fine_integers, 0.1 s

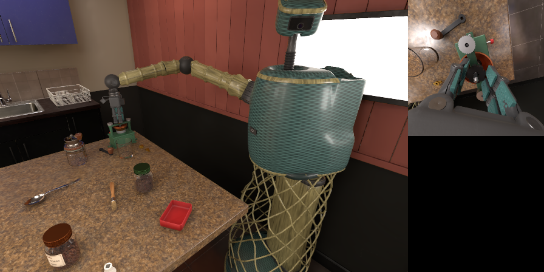R 827 -555 167, 0 1 -100, -16 -99 0, 38. Base. Camera 730 838 637, -29 -86 -41, -95 32 0
82674,-55472,16733,-31259,2585,22,3804,0,0,0

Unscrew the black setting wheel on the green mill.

82740,-55417,16964,-30860,5568,21,6,2,0,1
